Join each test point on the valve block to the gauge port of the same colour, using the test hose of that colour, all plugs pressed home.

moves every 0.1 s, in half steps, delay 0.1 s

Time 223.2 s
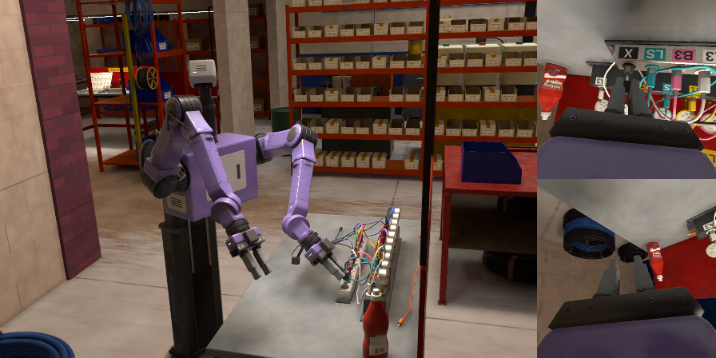C517 R488677585546573449574500567027e432571655 L549704631565564459554499584013e524611713

L500520502
hold
hold
hold
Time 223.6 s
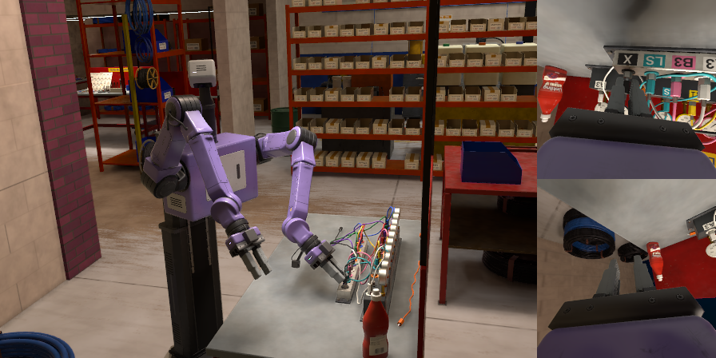C517 R488677585546573449574500567027e432571655 L549706631565564459554499584013e524612712

L500512500502500504500
L502520500
L502526500504500506500
L502528500
L502524500
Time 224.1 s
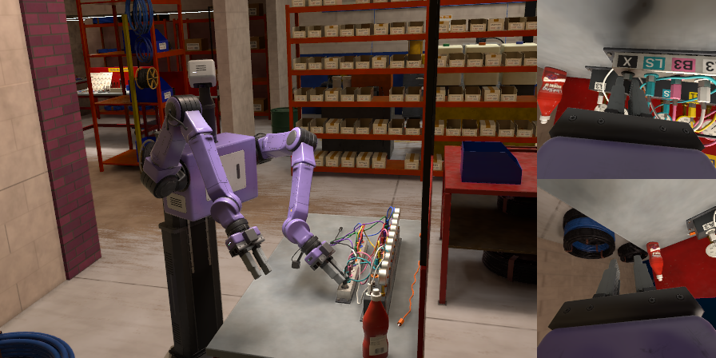C517 R488677585546573449574500567027e432571655 L549707631565565459554499584013e524613712

hold
L502524502504500506500
hold
hold
hold
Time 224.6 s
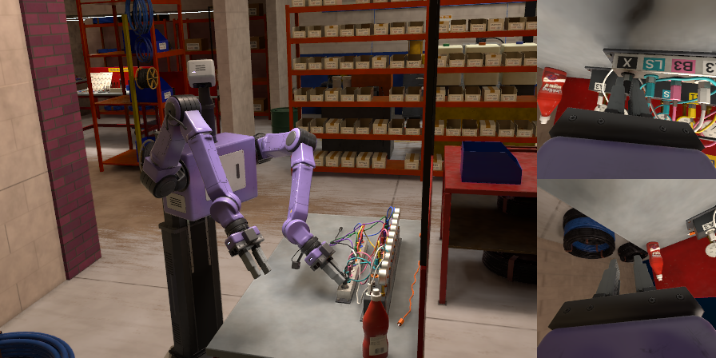C517 R487676586546573449574500567027e432571655 L549708631565564459554499584013e524614712

L500512500502500504500e506506502
L500504500500500500514e504502502
L500500500
hold
hold
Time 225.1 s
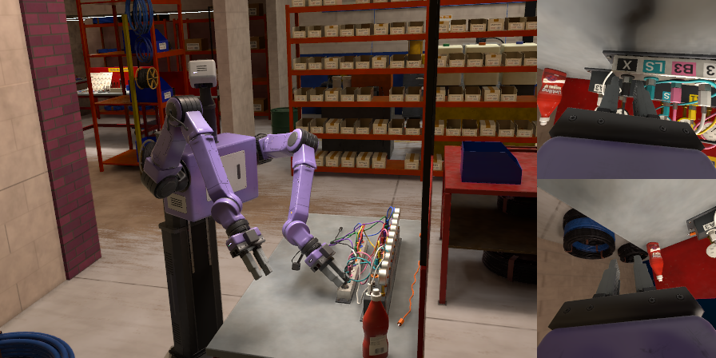C517 R488677585546573450574500567027e432571655 L549708630565564459554499584027e524614712

L496496504
L489492509502500504500
L477484516504500506500
L458466529506500506500
